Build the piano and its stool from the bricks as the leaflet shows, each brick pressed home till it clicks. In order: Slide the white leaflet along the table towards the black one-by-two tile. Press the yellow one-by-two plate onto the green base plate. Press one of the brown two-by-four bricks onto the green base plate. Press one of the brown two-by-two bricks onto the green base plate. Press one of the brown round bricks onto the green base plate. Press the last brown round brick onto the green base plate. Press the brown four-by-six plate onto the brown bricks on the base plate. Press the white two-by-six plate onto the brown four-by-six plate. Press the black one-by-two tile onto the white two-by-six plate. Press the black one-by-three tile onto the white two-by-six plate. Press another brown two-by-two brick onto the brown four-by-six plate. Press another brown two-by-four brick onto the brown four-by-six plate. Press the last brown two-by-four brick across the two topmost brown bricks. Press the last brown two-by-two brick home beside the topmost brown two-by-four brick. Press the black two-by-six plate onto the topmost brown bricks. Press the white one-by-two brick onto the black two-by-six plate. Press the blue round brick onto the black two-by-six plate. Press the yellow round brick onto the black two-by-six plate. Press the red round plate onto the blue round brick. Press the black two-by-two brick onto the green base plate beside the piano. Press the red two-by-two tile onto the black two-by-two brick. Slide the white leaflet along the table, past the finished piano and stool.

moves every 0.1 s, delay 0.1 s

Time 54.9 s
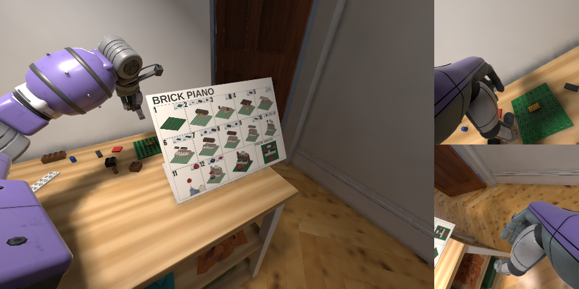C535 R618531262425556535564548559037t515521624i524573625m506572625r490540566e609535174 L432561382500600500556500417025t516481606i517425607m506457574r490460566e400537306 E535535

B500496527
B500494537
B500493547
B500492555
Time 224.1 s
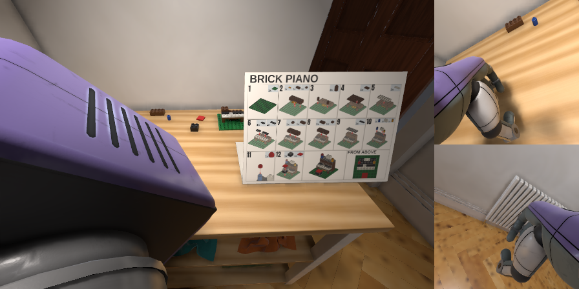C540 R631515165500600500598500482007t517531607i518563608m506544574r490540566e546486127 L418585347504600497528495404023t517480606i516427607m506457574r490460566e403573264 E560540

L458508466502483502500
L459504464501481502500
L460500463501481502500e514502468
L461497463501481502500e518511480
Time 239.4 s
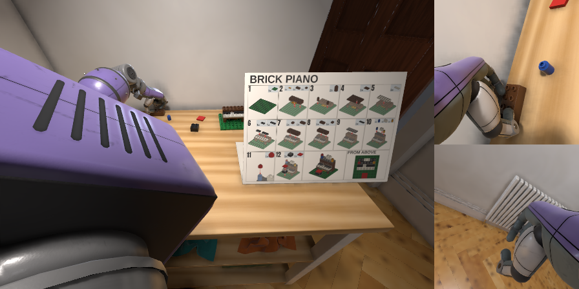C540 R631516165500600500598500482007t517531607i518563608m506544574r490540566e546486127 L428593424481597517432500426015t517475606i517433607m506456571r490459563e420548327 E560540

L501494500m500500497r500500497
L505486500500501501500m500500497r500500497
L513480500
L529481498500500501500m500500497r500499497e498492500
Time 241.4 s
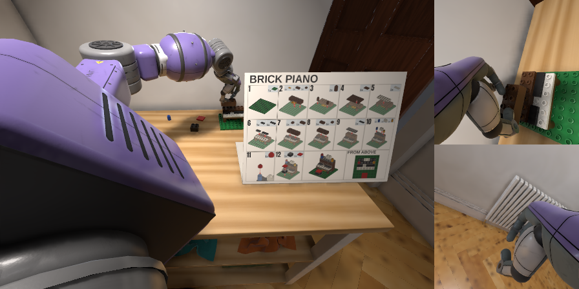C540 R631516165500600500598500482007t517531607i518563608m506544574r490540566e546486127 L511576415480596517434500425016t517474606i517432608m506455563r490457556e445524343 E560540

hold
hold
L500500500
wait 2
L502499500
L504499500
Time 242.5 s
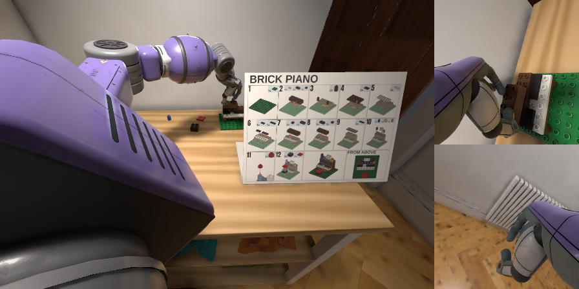C540 R631516165500600500598500482007t517531607i518563608m506544574r490540566e546486127 L513578415481597517433500425016t517474606i517432608m506455563r490457556e447524343 E560540

hold
hold
L500500501
L500501501
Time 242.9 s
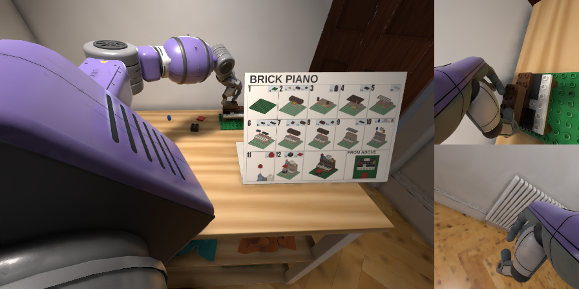C540 R631516165500600500598500482007t517531607i518563608m506544574r490540566e546486127 L513578415481596518433501425016t517474606i517432608m506455563r490457556e447524343 E560540

L501502502
L501503503
L500503503
L499504501
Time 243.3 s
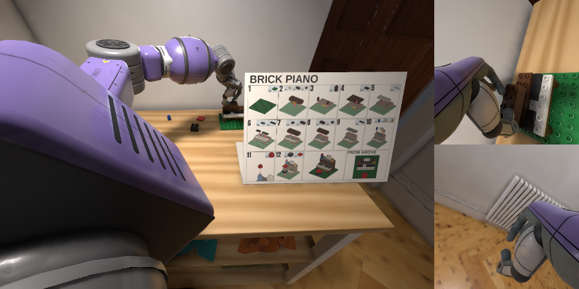C540 R631516165500600500598500482007t517531607i518563608m506544574r490540566e546486127 L513579416481596518433501425016t517474606i517432608m506455563r490457556e448524343 E560540

L500504500
L500506500
L499509500
L499510500
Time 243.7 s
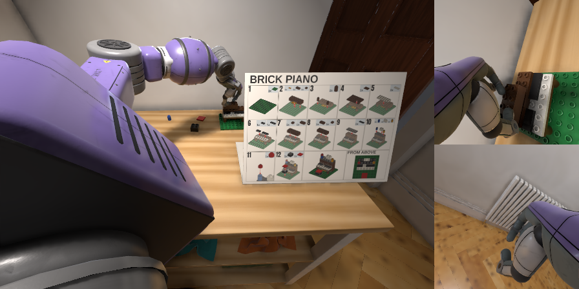C540 R631516165501600500598500482007t517531607i518563608m506544574r490540566e546486127 L513580416481596519434501425016t517475606i517432607m506455563r490457556e448524344 E560540

L499512500
L499514500
L499516500
L498517500
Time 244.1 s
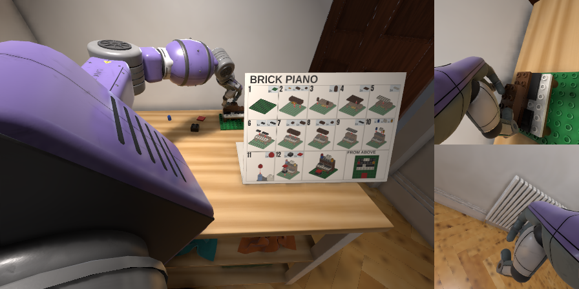C540 R631516165501600500598500482007t517531607i518563608m506544574r490540566e546486128 L514580416482596519434502425016t517474605i517432607m506455563r490457556e448524344 E560540

L498519501
L499520500
L499522500
hold
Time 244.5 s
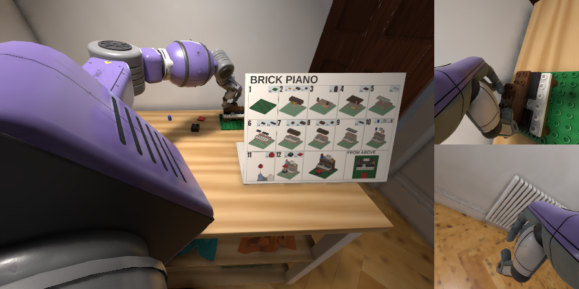C540 R631516165501600500598499482007t517531607i518563608m506544574r490540566e547486128 L514581417483597519434503425016t517474605i517431606m506455563r490457556e448525344 E560540

L501503503500500500500
hold
hold
hold
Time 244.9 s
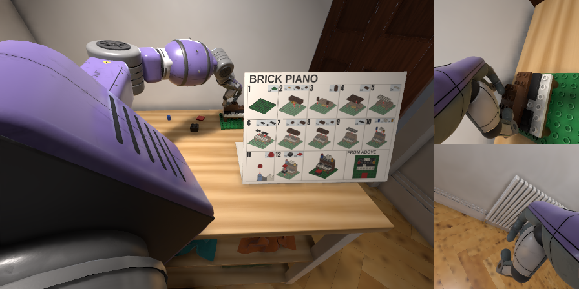C540 R631516165500600500598500482007t517531607i518563608m506544574r490540566e546486127 L514580417483597519434504425016t517474606i517432607m506455563r490457556e447524343 E560540

hold
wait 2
L501504501500500499500t500498499i500503499
L503503502501500498500t500501500i500501500
L502502502i500499500
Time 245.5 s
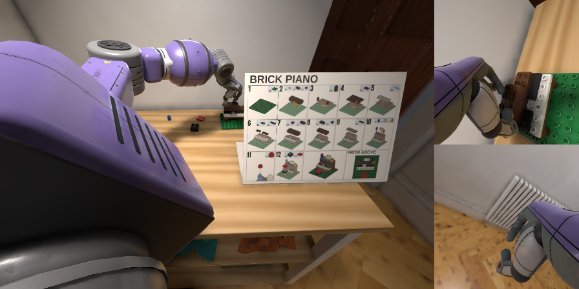C540 R631516165501600500598500482007t517531607i518563608m506544574r490540566e546486127 L515581417485597520434505425016t516474606i517432607m506455563r490457556e448524343 E560540

Lt500502500i500498500
L500499501t500503500i500497500
L499496500i500497500
L493491498500498500500t500502500m500500501r500500501
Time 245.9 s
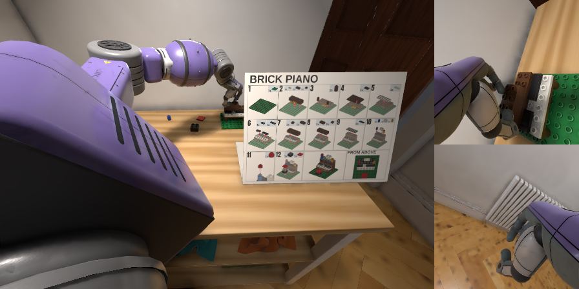C540 R631516165500600500598500482007t517531607i518563608m506544574r490540566e546486127 L515580417485597520434506425019t516477605i517429607m506455563r490457556e448524343 E560540

L485489495499496500500t500501501m500501505r500501505
L472492487499493500500t500501501m500500506r500501505
L460497478499490499500m500500506r500501505
L454501473498487499500m500500506r500501505
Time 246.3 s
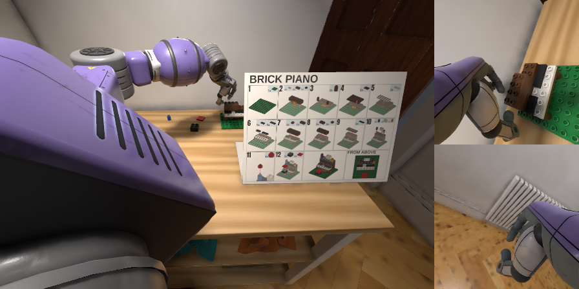C540 R631516165500600500598500482007t517531607i518563608m506544574r490540566e546486127 L505577413484597518440505420021t516478606i517428607m506456568r490458561e441527341 E560540

L454504473498485499500i499499501m500501505r500501504
L453505473498483499500r500501503e466528476
L453504473498482498500
L453504473498481498500
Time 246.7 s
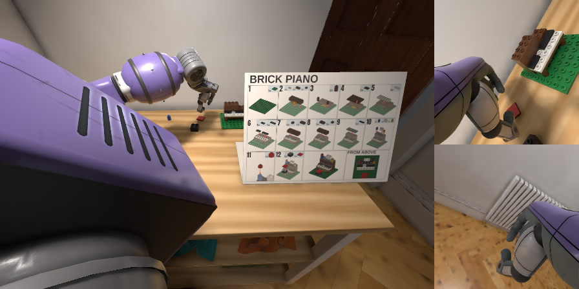C540 R631516165500600500598500482007t517531607i518563608m506544574r490540566e546486127 L485578401483598512460505408022t516479606i516427608m506456574r490460566e423541331 E560540

L453505474498480498500
L453505474498479498500
L453504473498479498500e480517471
L451504472498477498500e481514470
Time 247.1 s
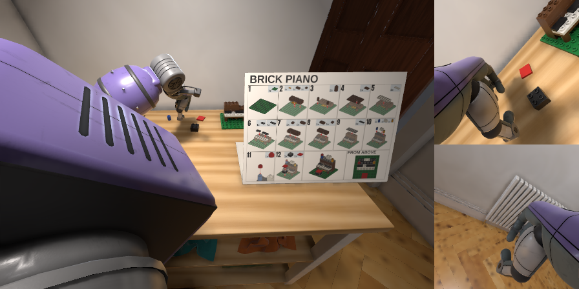C540 R631516165500600500598500482007t517531607i518563608m506544574r490540566e546486127 L465580389485599506490504401022t516479606i516427608m506457574r490460566e413552319 E560540

L452504473499476498500
L453505473499477498500
L452505473499477497500
L451504472499475497500
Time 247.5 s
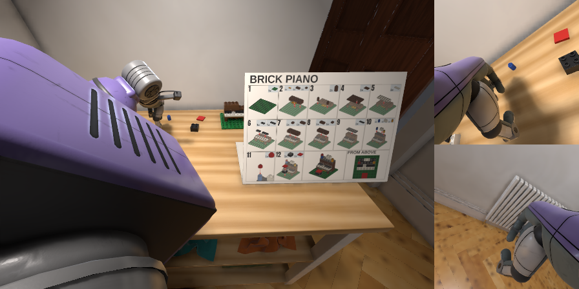C540 R631516165500600500598500482007t517531607i518563608m506544574r490540566e546486127 L444582377488599500524502403022t516479606i516427608m506457574r490460566e405559305 E560540

L452504473500476498500e490508468
L452505473500476498500e486498466
L453505473500477498500e483487465
L452504472500477498500e483483463
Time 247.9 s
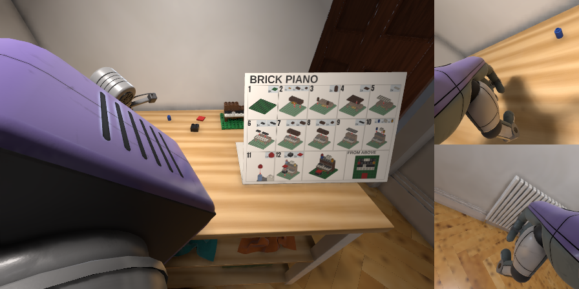C540 R631516165500600500598500482007t517531607i518563608m506544574r490540566e546486127 L423584365494600497557501418022t516479606i516427608m506457574r490460566e400563290 E560540

L452503472501477498500e485480463
L452504472501478498500e491488465
L454504473501480498500e498501469
L453504473501480498500e500503470
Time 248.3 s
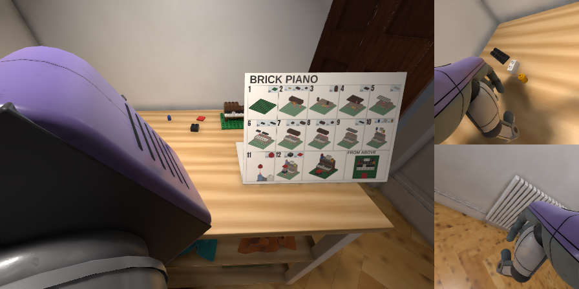C540 R631516165500600500598500482007t517531607i518563608m506544574r490540566e546486127 L403585353498600497581499442022t516479606i516427608m506457574r490460566e394556274 E560540

L452504472501480499500
L454504473501482500500
L454505473501484500500
L456504474501486499500
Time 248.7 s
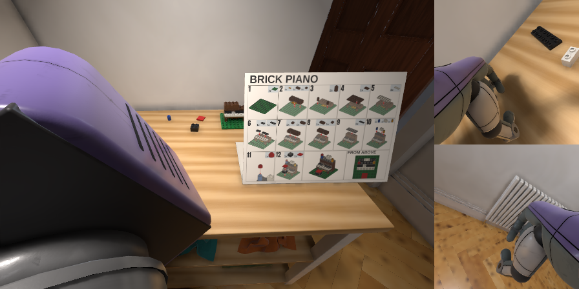C540 R631516165500600500598500482007t517531607i518563608m506544574r490540566e546486127 L382587340501600499594498467022t516479606i516427608m506457574r490460566e395558261 E560540

L458504475501487499500
L464504478501490500500
L471505483501493501500
L482509489500496501500
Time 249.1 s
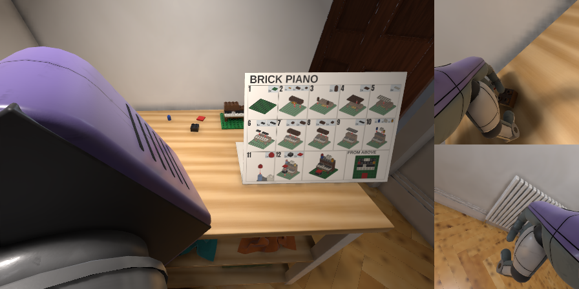C540 R631516165500600500598500482007t517531607i518563608m506544574r490540566e546486127 L365589330503600501599497484022t516479606i516427608m506457574r490460566e396558253 E560540

L491512495500498500500
L496509498
hold
hold
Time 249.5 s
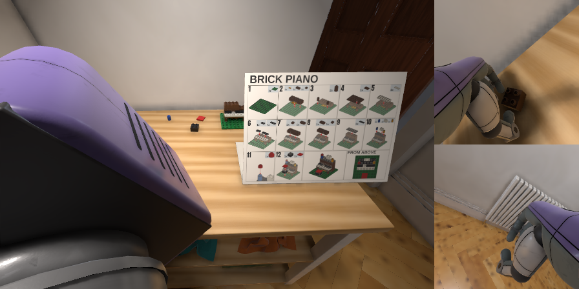C540 R631516165500600500598500482007t517531607i518563608m506544574r490540566e546486127 L361593328503600501599497487022t516479606i516427608m506457574r490460566e397559251 E560540

hold
hold
L499486501500500501500t500498500i500502499
L498474502499500502500t501496499i501505498m500500498r500499498
L498483501499500502500t500499500i500502500m500500501r500499500
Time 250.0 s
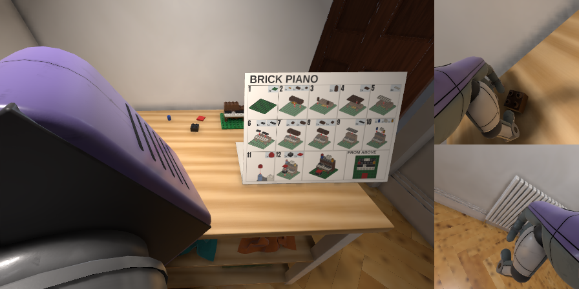C540 R631516165500600500598500482007t517531607i518563608m506544574r490540566e546486127 L360588328501600501599499487020t516478606i517428607m506457574r490460566e397558251 E560540

L498500498i500499501m500500501r500500501
L498505498500500501500
L499503499t500501500i500499500
hold
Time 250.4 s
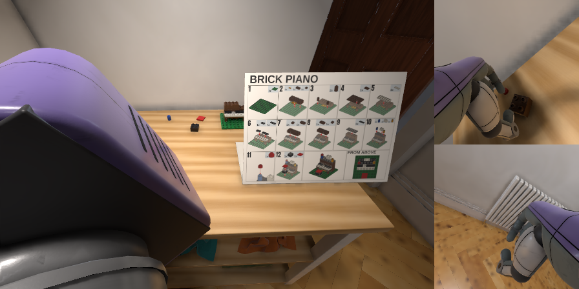C540 R631516165500600500598500482007t517531607i518563608m506544574r490540566e546486127 L359587328499600500599501487019t516477606i517429608m506457574r490460566e396557252 E560540

hold
hold
L499507505
L498514509500500499500
L499515508
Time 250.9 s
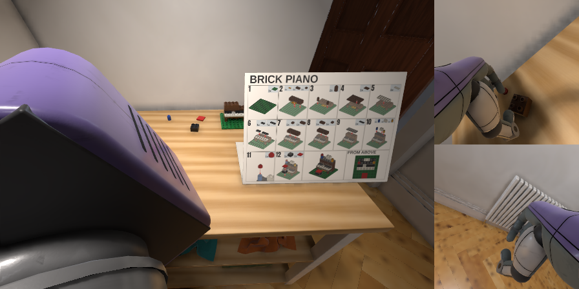C540 R631516165500600500598500482007t517531607i518563608m506544574r490540566e546486127 L359588329499600500599501487020t516478606i517429608m506456574r490460566e396557252 E560540

L499511505
L500506502
hold
hold
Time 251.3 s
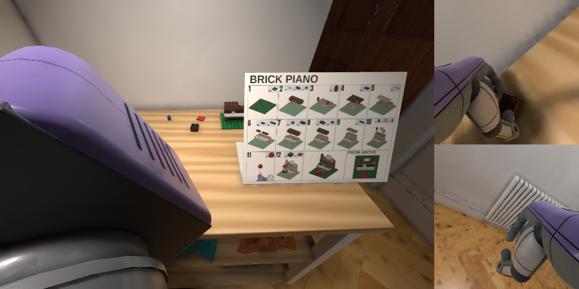C540 R631516165500600500598500482007t517531607i518563608m506544574r490540566e546486127 L359593331500600500599500487020t516478606i517429608m506456574r490460566e396559254 E560540

hold
Lt501495500i501505500
hold
Li501505500
Lt500501500i500501500
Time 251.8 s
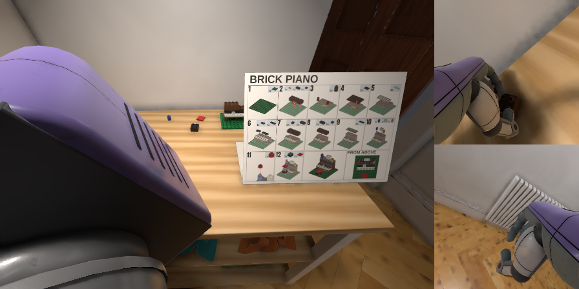C540 R631516165500600500598500482007t517531607i518563608m506544574r490540566e546486127 L359593331500600500599500487015t517475607i518432608m506456574r490460566e396559254 E560540

Lt500499499i500503499m500500499r500500498
Lt500496498i500505498m500500497r500500497
L500499500t500497499i500503499r500500497
L500497500m500500497r500500497
L502490502m500500497r500500497
L507481506499501501500i501503498m500500497r500500497
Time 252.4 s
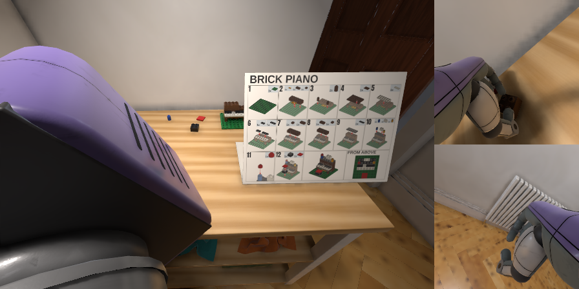C540 R631516165500600500598500482007t517531607i518563608m506544574r490540566e546486127 L359593331500600500599500487015t517475607i517433608m506456571r490460563e396559254 E560540

L519479512499504501500m500500497r500500497
L534484519500508501500i501504498m500500497r500499497e496493512
L544490523500512500500m500500497e497496514
L548494525500514499500t500496498i500506498m500500497r500499498e498500517
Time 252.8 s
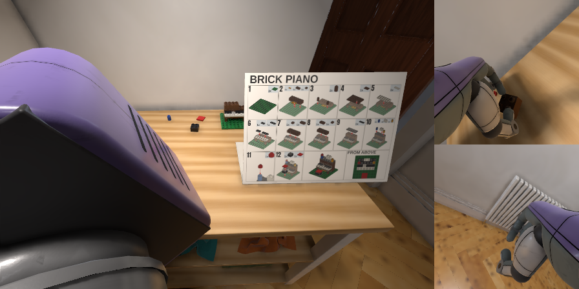C540 R631516165501600500598500482007t517531607i518563608m506544574r490540566e546486127 L367585336499600500598501481015t517475607i518432607m506456567r490459559e395556258 E560540

L548496525500515499500t500495498r500499498e499502520
L548496525500516500500m500499498e496492519
L548495524500517500500r499499499e494483519
L549496524500518499500e497488524
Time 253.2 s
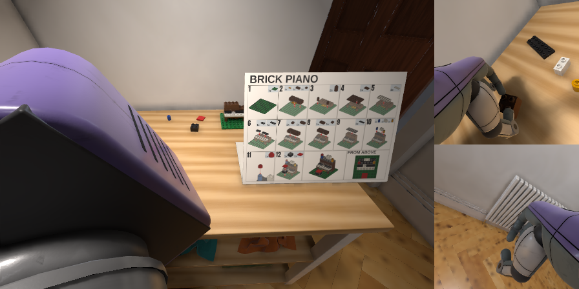C540 R631516165500600500598500482007t517531607i518563608m506544574r490540566e546486127 L388583347499600500591501459015t517475607i517432608m506456564r490458556e393554266 E560540

L548496525500519499500i501506498e500495527
L548496525500520499500
L548496525500521499500
L549496525500521500500
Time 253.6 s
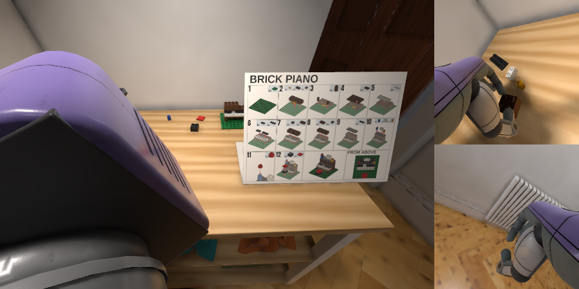C540 R631516165500600500598500482007t517531607i518563608m506544574r490540566e546486127 L410581358499600500576501435016t517475607i517433608m506455563r489457556e393551277 E560540

L549495525500521500500
L548495524500522499500e507494531
L547496524500522499500e509494531
L547496524500522499500e511493532
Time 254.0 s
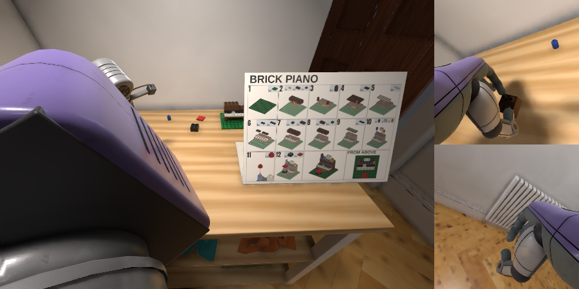C540 R631516165500600500598500482007t517531607i518563608m506544574r490540566e546486127 L431579369499600500551500414016t517475607i517433608m506455563r489457556e396549292 E560540

L548496525500522499500e514497533
L548496524500522500500e517500533
L548495525501523500500e518496532
L549496525501522499500e520491532
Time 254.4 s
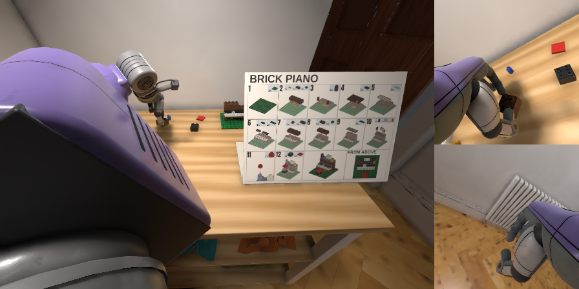C540 R631516165500600500598500482007t517531607i518563608m506544574r490540566e546486127 L453577379499600499519500402016t517475607i517433608m506455563r489457556e402547307 E560540

L547496524500521499500e521488531
L548495525500521499500e523485531
L548496525500520500500
L549496525501520499500
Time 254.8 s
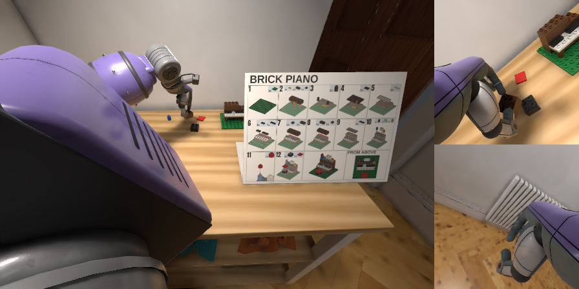C540 R631516165500600500598500482007t517531607i518563608m506544574r490540566e546486127 L474575390499600499486499401016t517475607i517433608m506455563r489457556e412542321 E560540

L548496525501519499500
L547496525500517499500
L548496525500516499500
L547496524501515500500
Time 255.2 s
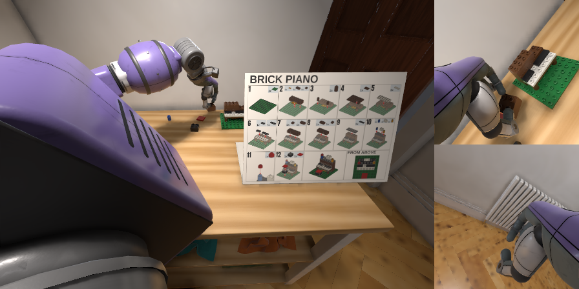C540 R631516165501600500598500482007t517531607i518563608m506544574r490540566e546486127 L496574401500600499458499409016t517475607i517433608m506455563r489457556e426534334 E560540

L547496524501514500500
L545497524501512499500
L539501521501509499500
L530508516500507500500e537496509
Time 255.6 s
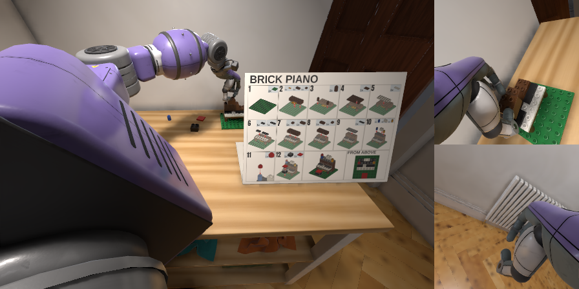C540 R631516165501600500598500482007t517531607i518563608m506544574r490540566e546486127 L517572412500600500440499420016t517475607i517433608m506455563r489457556e446525343 E560540

L520513511500504499500e527502505
L509516506e513505501
L502513502
L498511501
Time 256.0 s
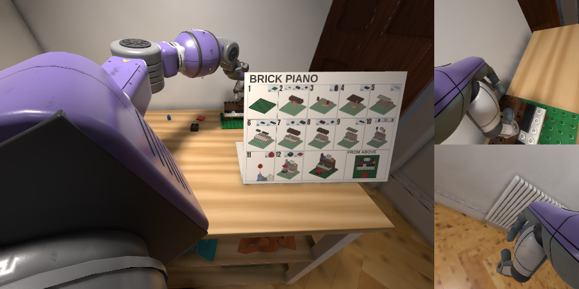C540 R631515165501600500598500482007t517531607i518563608m506544574r490540566e546486127 L527575416500600499434500425015t518474606i517432608m506455563r489457556e459524345 E560540

Lt499495499i501507497m500500499
Lt500499500i500502500
Lt500501501i500500501m500500501r501500501
Lt501500501m500500503r501501502
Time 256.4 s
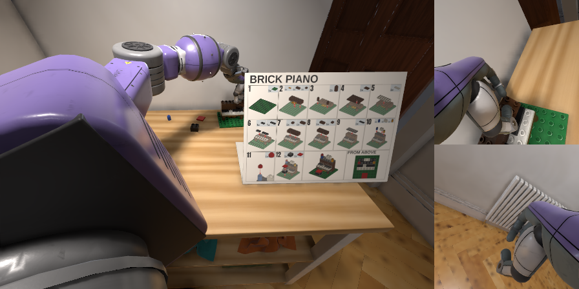C540 R631516165500600500598500482007t517531607i518563608m506544574r490540566e546486127 L526578417500600500434500425007t517470605i518439606m506455563r489457556e458525345 E560540

Li500501501m500501504r500501503
Lt500498500i500502500
Lt500497499i501503499m500500501
Lt500496499i501504499m500499498r500499499
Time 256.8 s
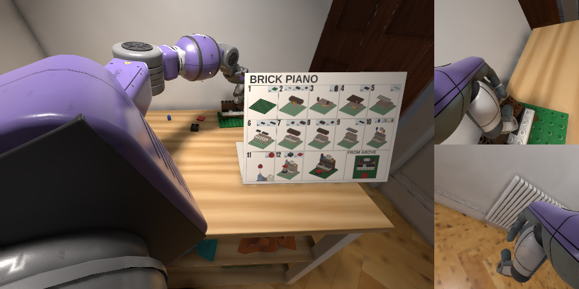C540 R631516165500600500598500482007t517531607i518563608m506544574r490540566e546486127 L526578417500600500434500425006t518469606i518439607m506456566r490458559e458525345 E560540

Lt500496499i501504499r500499498
Lt500496499i500504499m500499497r500499498
Lt499499502i499501502m500501509r500502508
Lt500498502i500502502
